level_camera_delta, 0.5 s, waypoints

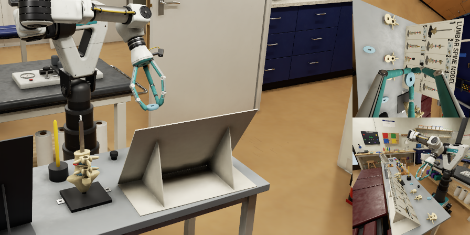R -39 622 1544, 38 81 -45, -4 -48 -88, 31, tips 0 -6 200, 5 4 200, -46 27 201. Base. Camera 849, 1 40 92, 100 -4 0

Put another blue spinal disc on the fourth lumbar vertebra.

R385430339500513500486t500505498i500499500m511493499
